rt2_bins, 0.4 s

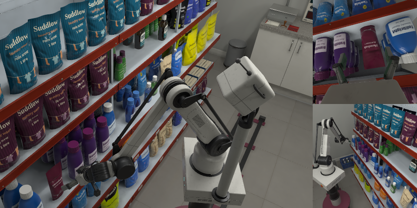R 712 191 171, 62 -34 -71, 50 86 3, 112. Base. Camera 380 1170 1446, -3 -79 -62, -100 -3 8

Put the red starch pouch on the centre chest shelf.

0 162 125 89 124 127 128 28 128 128 128
